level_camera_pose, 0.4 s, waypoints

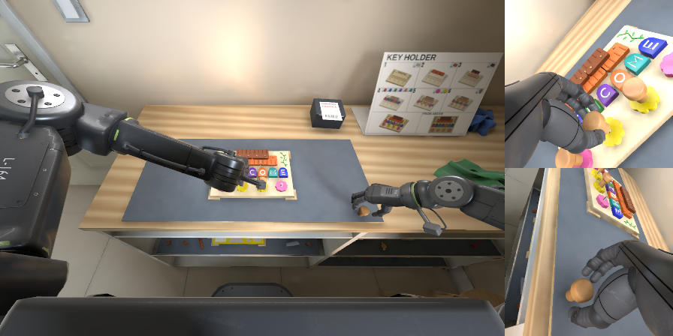R 334 529 230, 1 100 -1, -86 1 51, 41, tips 12 12 104, 20 66 105, 5 66 105, -8 34 56, -18 33 50. L -32 494 317, 0 100 0, -14 0 -99, 19, tips 12 -24 104, 21 -55 105, 4 -56 105, -9 -35 47, -18 -35 43. Base. Head 0 54. Camera 571, 0 81 59, 100 0 0
R584632308501600499414501551041t500500500i500500500m500500500r500500500l500500500 L492624329500600500486500401019t500500500i500500500m500500500r500500500l500500500 B500500500 E500500

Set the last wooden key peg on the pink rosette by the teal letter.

Rr500500499l500500499 L492625329500600500485500401005t502480493i498511497m500511496
